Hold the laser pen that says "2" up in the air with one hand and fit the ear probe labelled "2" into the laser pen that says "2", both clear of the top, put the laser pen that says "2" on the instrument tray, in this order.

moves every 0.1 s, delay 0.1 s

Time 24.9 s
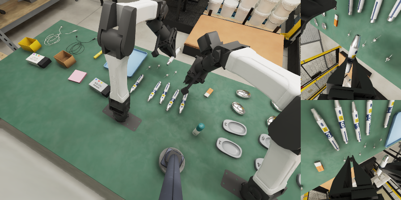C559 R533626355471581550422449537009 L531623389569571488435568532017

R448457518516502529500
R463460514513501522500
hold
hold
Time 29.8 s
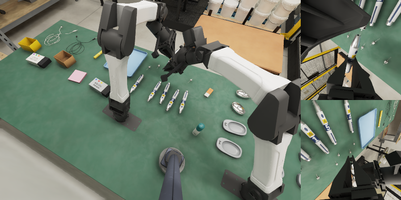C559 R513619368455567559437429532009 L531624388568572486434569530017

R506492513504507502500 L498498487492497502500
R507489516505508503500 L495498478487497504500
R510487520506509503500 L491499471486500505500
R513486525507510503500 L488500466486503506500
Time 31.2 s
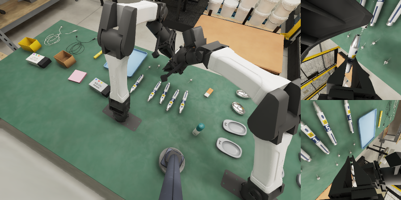C559 R513619368455567559437429532009 L532624388569572488433569529017

hold
hold
hold
hold
hold
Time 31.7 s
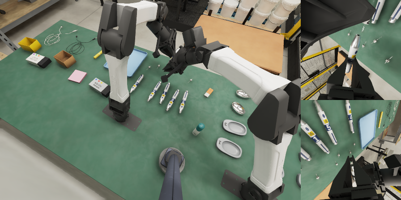C559 R513619368455567559436429531009 L532624389569571489434569529017

R502495505503502500500 L503498502503501499500
R502493508504505502500 L502497501504502499500
R503492511504506502500 L501498500504503499500
R504491513505507502500
R505492512 L501498500504503499500
R505493509504505500500 L501497499
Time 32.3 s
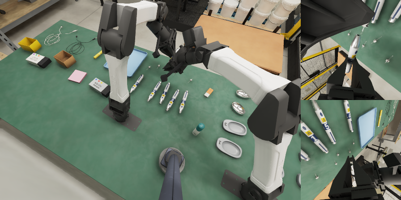C559 R514618369456566561438429532009 L532624389569571489434569530017

R507499504502503498500 L501496496499500500500
R510504499500502496500 L501495493495497501500
R510505498499501495500 L500496493497499501500
L499497493499502500500
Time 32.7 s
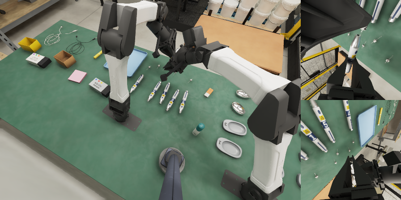C559 R514618370457566562437429532009 L532624389569571489434569529017

R509505497 L498497494502504500500
L497498494502505500500
R509506497 L497497493500503500500
R509506497498501495500 L498496492497499501500
R510506496 L499495492494497502500
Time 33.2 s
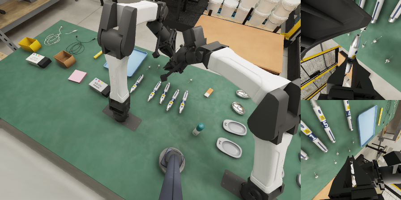C559 R514619370457566562437429531009 L532624389569571489434569531017

L499494491493496502500
R510507495498500495500 L498495492495498501500
L497496493498502501500
R510507495 L496497494501504500500
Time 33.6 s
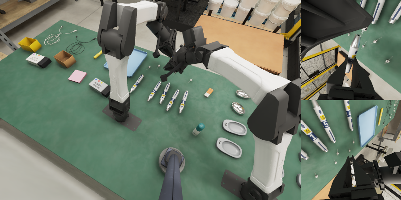C559 R514619370457566562436429531009 L532624389569571488434569529017

R509507495497501496500 L495497493501505500500
R505505494494503501500 L495496490498504501500
R501503493491505506500 L494495485494502503500
R504502496 L492496481491500505500
R509502500495505503500 L489497478489499508500
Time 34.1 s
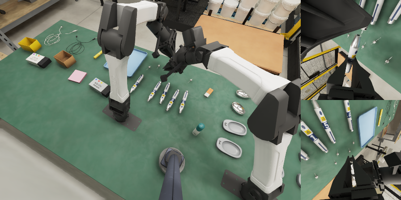C559 R513618369455566561438428533009 L531624388568572487434569529017

R514502506498505500500 L486498475489501508500
R519501510500505498500 L484499475491503508500
R520501511501506498500 L485500478493504507500
hold
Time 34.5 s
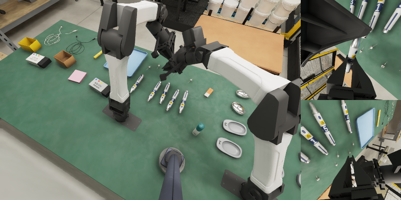C559 R513618368454566559440427534009 L530624384566573482431568524017

hold
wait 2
R509502501499501499500 L498497497500500502500
R498502490498496500500 L505496509504497498500
R496502487497495500500 L506497515506496498500
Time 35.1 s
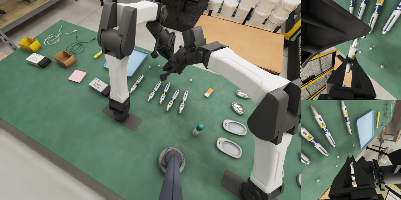C559 R512618368453566559441427534009 L529624384566573481431568525017

R496502487497495501500 L505499518508495499500
R497499494498497502500 L503501518510498500500
R499497500500500502500 L501502517511500501500
R501497503502500501500 L500502514510501501500
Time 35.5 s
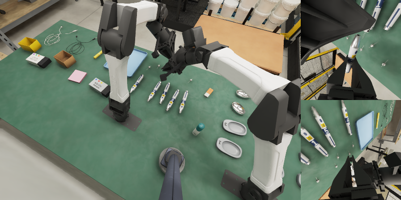C559 R511618367451566558441427533009 L530625387567573486431568527017

R501498503503500499500 L499502511509501501500
R503502500501499498500 L496501505506502502500
R505506496498499497500 L494500499502502503500
R506507495 L493499496500501503500
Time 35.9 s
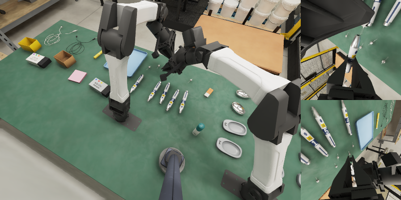C559 R511618367451566558440427533009 L530626388566574488431566529017

R506507495 L493498495
R506507494497500497500
hold
hold
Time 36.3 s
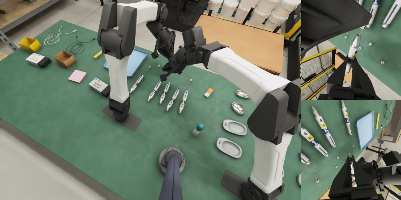C559 R512618367451566557440427533009 L529626387565575487430566528017

hold
R506506495498500497500
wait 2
R506506495 L496498498
R507507494497500496500
R508508493 L496498497501501502500
R508508492496500496500
hold
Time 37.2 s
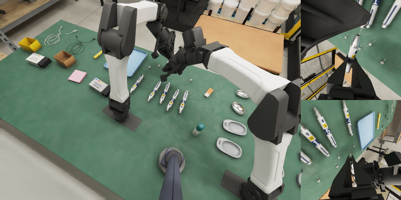C559 R512619367452567557439428534009 L529626387565575486430566528017

L497498497
hold
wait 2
R507504496 L496498497500501502500
R508504497 L496498495
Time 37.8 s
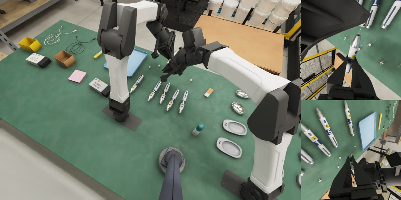C559 R512619366452568556439429535009 L529626387565575486430566528017

R508504498499501497500 L495499494500502502500
R509504498 L495499494501503502500
L495499494500502502500
R509504498 L496499495499500502500
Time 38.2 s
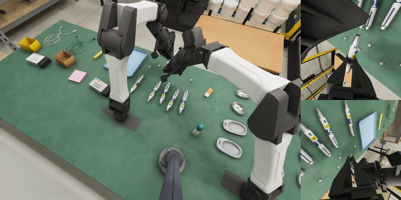C559 R512619366452568556439429535009 L529626386564575485430566528017

L497498495498499502500
L498498495497498502500
L497498495498499502500
R509505497 L497498496499500502500
R509505497498501497500 L496499496500501502500
L496499495501502502500
L496498495500501502500
L497498494499500502500
R510505498498501496500 L497497494497498502500
L497497494497497503500
L497497494497498502500
L496498494498500502500
L496498494500502502500
R510505499 L496498493
R508500504501502498500 L496497492499502502500
R508495510505502499500 L495497491497500502500
R510493514506504499500 L494496487495500503500
R513492519508505499500 L493495482492499504500
R517491524509507498500 L491495476490500505500
R521490528510509498500 L490494472489501505500
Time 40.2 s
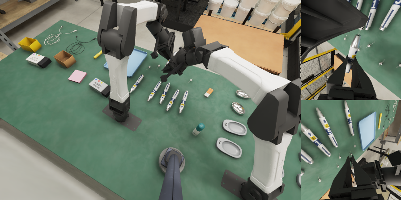C559 R513619367453568557439429534009 L529626385563576484429565527017

R521489528 L490494472489502505500
R521489528510509498500
L490494473
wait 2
R534497540508514496500 L489492465485501506500
R547503551507519495500 L488490457480501507500
R559503563509524494500 L486488448475501508500
R570502574511528493500 L483485439470501510500
R579499582514531492500 L480482431466501512500
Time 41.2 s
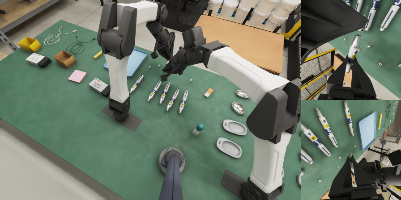C559 R514620368454569556439429537009 L529626385563576484429565526017

R586498586516534491500 L477480425462501513500
R585497585518534490500 L476480423461501513500
R584496584
hold
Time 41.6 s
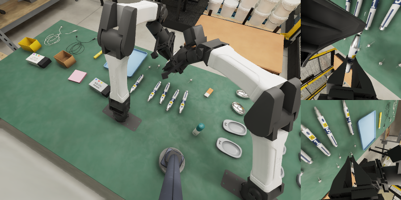C559 R516620370454569555441429539009 L528626385563576483429565526017

R575495575518530490500 L479481430465502512500
R544488547514519495500 L486488456478501507500
R512483516509507500500 L495495485493501501500
R499495496500499502500 L500496502502500498500
R492509483491495503500 L504495514508500496500
R493513481488494503500 L505495515508500496500
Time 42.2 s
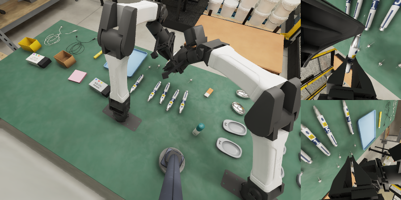C559 R514619369452568555441428538009 L528626385564576484429565527017

R495514481 L505495514508500496500
R496514483
hold
hold
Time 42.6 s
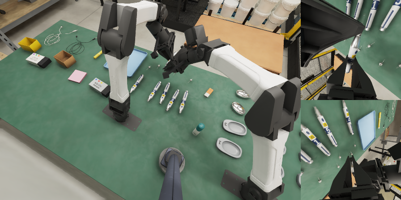C559 R513619368450568553442428537009 L529626386564575485430566527017

R498513490492498500500 L503496510506500498500
R498512494494499500522 L503497508
R498512495 L502497508505500498500
hold
hold
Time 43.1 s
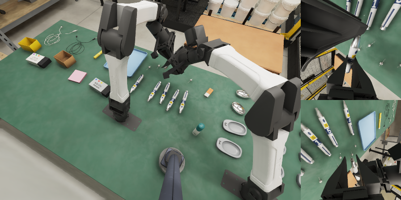C559 R513620367450569552441428538031 L529626387565575486430566528017

R498508496
R503495488497500500500
R509480478499500500500 L499498505503500500500
R518465471504494496500 L490505507503500503500
R527455466508488491500 L478513511503500508500
R530464471509480483500 L458518520506500514500
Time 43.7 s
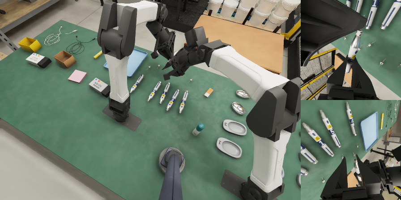C559 R515620364451571550439431539031 L529626387565575486430566528017

R532488474507475476500 L439523529510501519500
R530505473504471471500 L425525540515501522500
R527514469503468468500 L417524549519503524500
R528517468502468468500 L411525548520504526500
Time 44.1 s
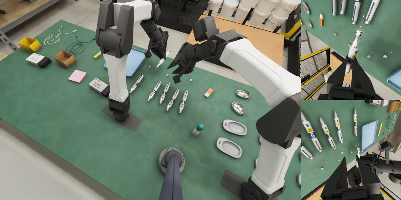C559 R521611358452574548423439518031 L514631394554584494421553531017

R528518470502469469500 L408528545519506528500
R527519474501474473500 L408531541518506528500
R522517479500479477500 L412534541517507527500
L422539537515506523500
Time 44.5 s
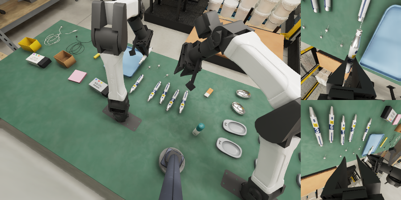C559 R528612351459582541409458494031 L490636406535593509412529538017

L434546530511506518500
R506508496499494492500 L450552523507505512500
L464552519505505506500
L476545516
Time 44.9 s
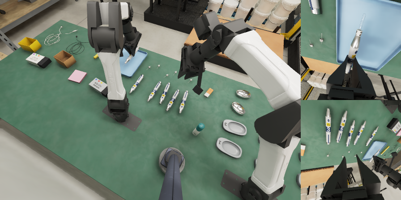C559 R530613348463585539407466486031 L472646413521596517410512542017

L484536513503504501500
L489528511503503501500
L493523508
L495520505
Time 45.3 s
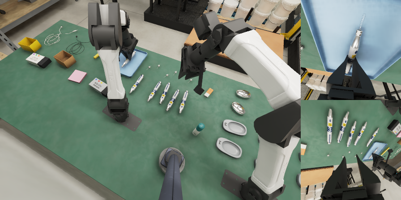C559 R531613348464585538407467485031 L468654415521596518411511544017

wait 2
L497516501500501500500
L499514499499501500521
L499513498
hold
